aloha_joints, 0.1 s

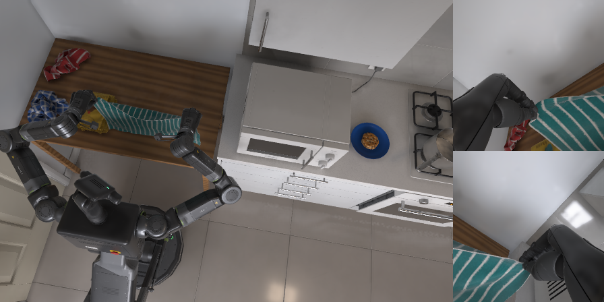R joints 102 55 -43 116 58 -94 45, 527 -269 1155, 47 0 -89, 89 0 47, 0, tips 13 47 123, 22 50 126, 2 51 126, -13 47 122, -28 49 110. L joints 118 42 -64 115 57 -96 64, 527 151 1156, 46 0 -89, -89 0 -46, 0, tips 15 -43 126, 22 -49 125, 6 -54 127, -12 -47 122, -28 -48 109. Torso joints 179. Base. Camera -63 -460 2441, 34 1 -94, 16 -99 5
[2.063, 0.738, -1.125, 2.014, 0.997, -1.673, 1.110, 0.00, 0.015, -0.043, 0.126, 0.022, -0.049, 0.125, 0.006, -0.054, 0.127, -0.012, -0.047, 0.122, -0.028, -0.048, 0.109, 1.772, 0.963, -0.745, 2.018, 1.008, -1.647, 0.782, 0.00, 0.013, 0.047, 0.123, 0.022, 0.050, 0.126, 0.002, 0.051, 0.126, -0.013, 0.047, 0.122, -0.028, 0.049, 0.110, 0.179, 0.000, 0.000, 0.000]

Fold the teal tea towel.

[2.060, 0.772, -1.124, 2.091, 1.033, -1.700, 1.155, 0.00, 0.021, -0.085, 0.103, 0.018, -0.027, 0.114, 0.005, -0.040, 0.120, -0.012, -0.048, 0.122, -0.028, -0.049, 0.109, 1.747, 1.014, -0.721, 2.087, 1.057, -1.671, 0.810, 0.00, 0.020, 0.080, 0.103, 0.018, 0.026, 0.114, 0.005, 0.041, 0.120, -0.013, 0.047, 0.122, -0.028, 0.049, 0.110, 0.181, 0.000, 0.000, 0.000]
